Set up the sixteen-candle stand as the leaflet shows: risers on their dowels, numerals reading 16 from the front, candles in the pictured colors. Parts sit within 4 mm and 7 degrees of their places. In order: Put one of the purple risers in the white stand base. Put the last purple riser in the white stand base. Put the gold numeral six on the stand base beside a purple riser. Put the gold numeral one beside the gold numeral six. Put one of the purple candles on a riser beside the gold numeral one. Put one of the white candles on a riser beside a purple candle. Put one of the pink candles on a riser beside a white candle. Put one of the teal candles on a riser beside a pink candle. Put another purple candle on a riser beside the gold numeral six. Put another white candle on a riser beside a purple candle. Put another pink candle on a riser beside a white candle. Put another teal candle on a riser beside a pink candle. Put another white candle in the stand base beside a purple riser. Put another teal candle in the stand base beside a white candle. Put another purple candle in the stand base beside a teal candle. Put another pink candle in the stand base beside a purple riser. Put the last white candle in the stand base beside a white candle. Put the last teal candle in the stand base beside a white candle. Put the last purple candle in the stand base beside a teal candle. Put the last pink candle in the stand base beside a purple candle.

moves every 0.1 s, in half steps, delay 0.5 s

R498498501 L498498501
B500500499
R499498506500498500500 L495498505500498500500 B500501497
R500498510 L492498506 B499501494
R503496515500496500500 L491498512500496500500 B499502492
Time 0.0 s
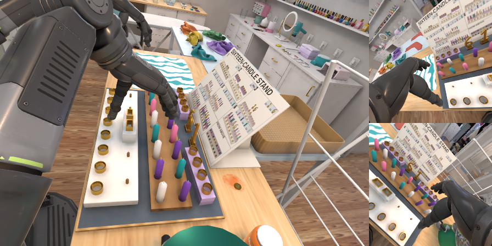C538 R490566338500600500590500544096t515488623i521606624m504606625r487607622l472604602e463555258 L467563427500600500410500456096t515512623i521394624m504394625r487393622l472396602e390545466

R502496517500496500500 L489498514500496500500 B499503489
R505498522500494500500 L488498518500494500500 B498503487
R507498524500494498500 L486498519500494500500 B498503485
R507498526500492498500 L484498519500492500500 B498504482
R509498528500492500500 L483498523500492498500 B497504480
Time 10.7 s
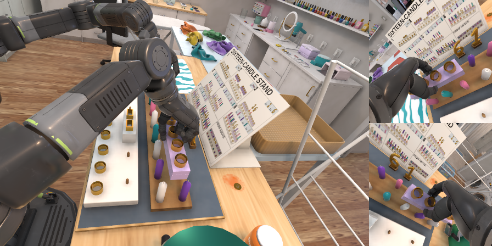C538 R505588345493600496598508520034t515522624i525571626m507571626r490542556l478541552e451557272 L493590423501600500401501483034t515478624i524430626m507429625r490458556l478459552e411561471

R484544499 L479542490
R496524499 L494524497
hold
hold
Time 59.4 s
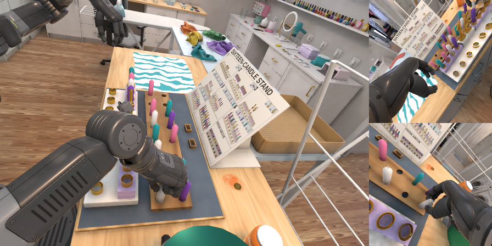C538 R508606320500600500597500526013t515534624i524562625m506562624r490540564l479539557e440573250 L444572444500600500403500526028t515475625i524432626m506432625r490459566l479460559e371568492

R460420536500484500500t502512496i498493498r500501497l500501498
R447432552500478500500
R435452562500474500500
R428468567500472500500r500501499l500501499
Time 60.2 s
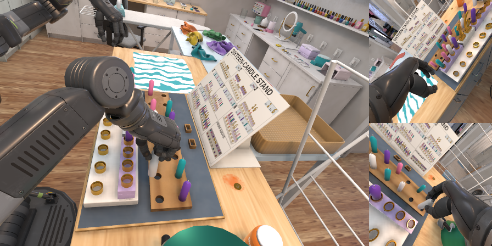C538 R499586329501600500592500538012t515534624i524561626m506561624r490541558l478541552e442564253 L444572444500600500403500526028t515475625i524432626m506432625r490459566l479460559e371568492

R488512508
hold
hold
R498498498
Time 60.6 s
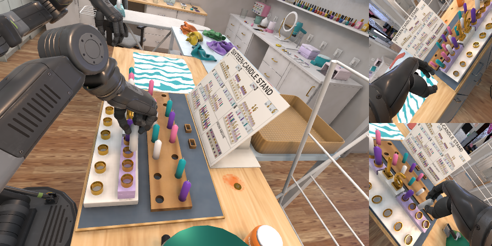C538 R485582342501600499583500555012t515534624i524561626m506561624r490542557l478542551e444561257 L444572444500600500403500526028t515475625i524432626m506432625r490459566l479460559e371568492

hold
hold
R499506496504500499500
R497516493509500497500
R497522493
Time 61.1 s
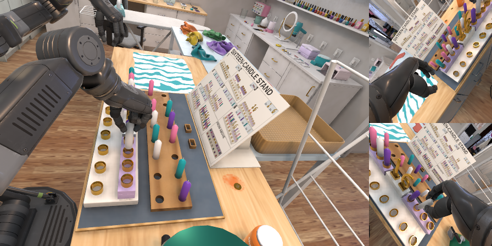C538 R483584344500600500582500557012t515534624i524561626m506561624r490542556l478542551e444562258 L444572444500600500403500526028t515475625i524432626m506432625r490459566l479460559e371568492

R497522495t501509497i499495498m500496498
R498524498t500503499i500498499m500499499
R498522500t500499500i500501500m500501500
Rt500499500i500501500m500501500
R498500498t500498500i500502500m500502500
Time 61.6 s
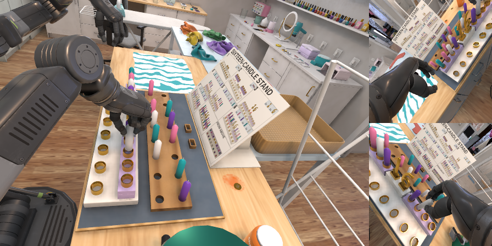C538 R483586344501600504582497557012t515534624i524561626m506561624r490542556l478542551e444564256 L444572444500600500403500526028t515475625i524432626m506432625r490459566l479460559e371568492

R498494498t500498500i500503500m500503500
R498490498t500494500i500506500m500506500r500499501l500499501
R498472502r500499504l500500503
R499452508m500503501l501498505
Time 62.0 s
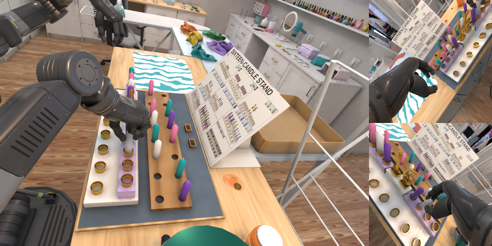C538 R483591344501600504582497557015t515532624i524562625m506562624r490542556l478542551e443567255 L444572444500600500403500526028t515475625i524432626m506432625r490459566l479460559e371568492

R503434533m500501501r500499507l500499503
R508430562l501498504e529450568
R513454591498500500500r500499505e538454589
R515482606l501499503e536468599
